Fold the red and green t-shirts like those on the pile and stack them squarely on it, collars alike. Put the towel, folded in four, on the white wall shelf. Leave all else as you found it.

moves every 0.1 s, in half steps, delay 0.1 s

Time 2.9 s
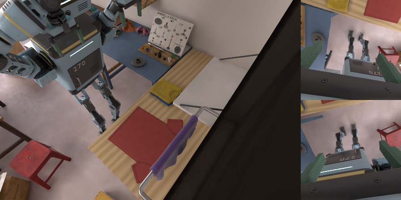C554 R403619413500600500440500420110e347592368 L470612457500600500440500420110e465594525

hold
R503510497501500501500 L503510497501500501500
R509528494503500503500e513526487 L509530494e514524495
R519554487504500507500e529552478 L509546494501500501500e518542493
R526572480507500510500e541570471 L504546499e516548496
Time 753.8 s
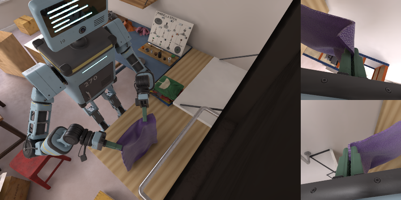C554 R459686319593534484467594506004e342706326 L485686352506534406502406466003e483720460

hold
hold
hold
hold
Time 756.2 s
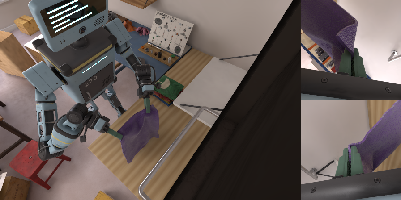C554 R460677329580553472459583539004e366703323 L489677360508546411540417461003e482716452

R509492550504516510500e564464494 L525494540511502503500e534480517
R511494551506516511500e564456494 L526496538514502503500e546474527
R511496551506516511500e565454498 L528496540514500503500e553470535
R511496548504516510500e565454501 L526496538511500503500e550470537
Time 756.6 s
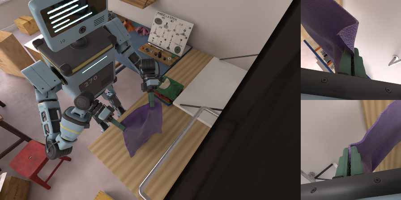C554 R462676338573558465459579545004e380696322 L493675368506552415540421454003e490712456

R511498545506516509500e559454504 L525500534511502503500e538476530
R511502543507516510500e547436496 L524502530513504502500
R511506540507514510500e536418488 L522506529513504502500e527478524
R509510535507514510500e531416489 L522512526513504502500e531476534
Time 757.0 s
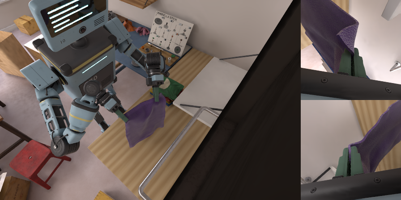C554 R465676350563566459459573554004e392684322 L500675376504561421541427446003e498706462

R508514534506514509500e528430498 L522518523513506502500e525482529
R507508521504510504500e518458502 L513510513507504501500
L504504504
R499502499501500501500
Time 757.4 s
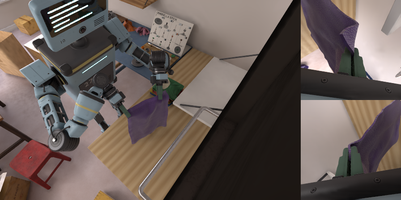C554 R466678356554571455460569561004e398670321 L504678381501567426540431439003e503703468

R499500499 L499500499501500499500
hold
hold
hold
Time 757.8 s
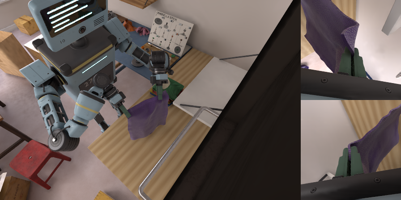C554 R466678356554571455460568561004e398670321 L504678381502567426540431439003e503703468

hold
hold
hold
hold
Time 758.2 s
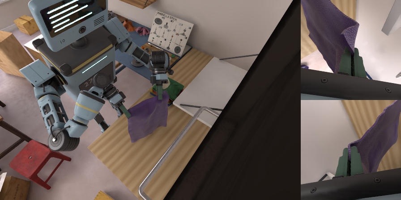C554 R466678356554571455460568561004e398670321 L504678381502567426540431439003e503703468

hold
hold
hold
hold
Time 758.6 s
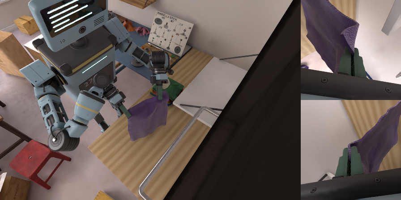C554 R466678356554571455460568561004e398670321 L504678381502567426540431439003e503703468

hold
hold
hold
hold
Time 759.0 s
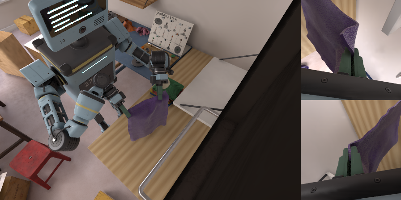C554 R466678356554571455460568561004e398670321 L504678381502567426540431439003e503703468

hold
hold
hold
hold
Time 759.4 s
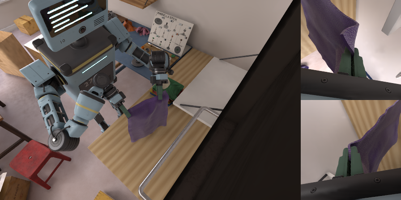C554 R466678356554571455460568561004e398670321 L504678381502567426540431439003e503703468

hold
hold
hold
hold
hold
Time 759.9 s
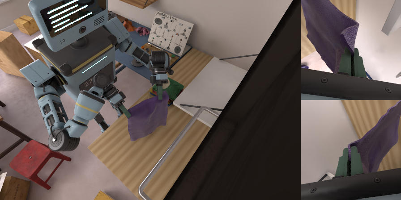C554 R466678356554571455460568561004e398670321 L504678381502567426540431439003e503703468

hold
hold
hold
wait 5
R510508482501500501500e485490490 L512510483503500503500
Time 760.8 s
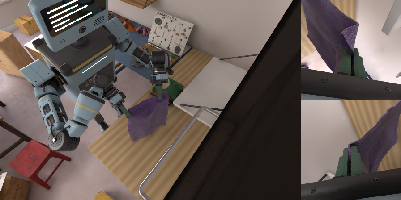C554 R466678356554571455460568561004e398670321 L504678381502567426540431439003e503703468

R522518465504500501500e473482481 L523520466506500503500
R520522466506500503500e476486484 L519524468506500503500
R512524483506500503500e485494490 L509524483506500503500
R500520503506500503500e489488494 L499522504504500504500
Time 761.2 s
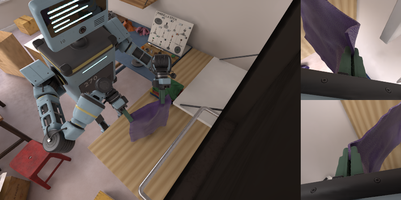C554 R470682351553573457459566563004e394668318 L507681375500569428541434437003e503702465

R490524518507500504500e492484494 L490526518507500504500
R483524528507498504500e496480496 L483524528508500506500
R477528534507498504500e500482497 L477526534508500506500
R477526537507500504500e503482500 L477526537507500504500e502510537
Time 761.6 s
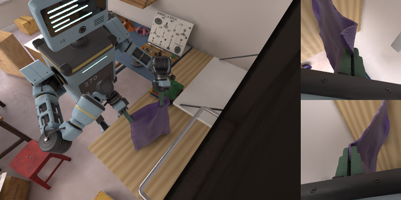C554 R468687354551577461457562565004e393664317 L505686378498572431543438434003e502705467

R477526537507500504500e504480501 L477526537507500504500e509502547
R480526534507500504500e504480501 L480528534508500506500e507502538
R481532529508500506500e504496501 L480532531508500506500
R483528528508500506500 L481528527508500506500
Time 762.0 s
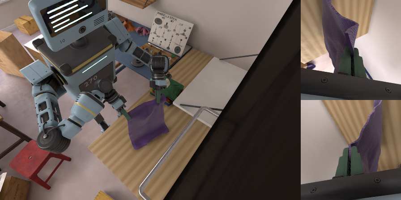C554 R463693361548580465455558568004e393660317 L500693386496576435545443431003e502706476

R483528528508500506500 L481528527508500506500e502504531
R483530528508500506500e506504503 L481530527508502506500e509496538
R483530528507500504500e504492501 L483528528508500506500e505498534
R483528528507500504500e504498501 L484528527508500506500
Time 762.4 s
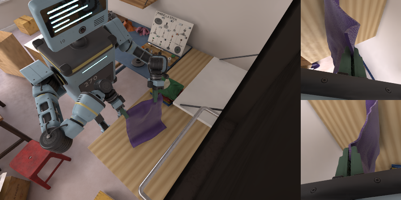C554 R459699367545584470453551572004e395662318 L496699392493579439547449428003e503708482

R483530525508500506500e506512503 L481530527508500506500
R483532525508500506500 L481530527508500506500
R483530525508500506500 L483530528508500506500
R484528527507500504500 L484528527508500506500
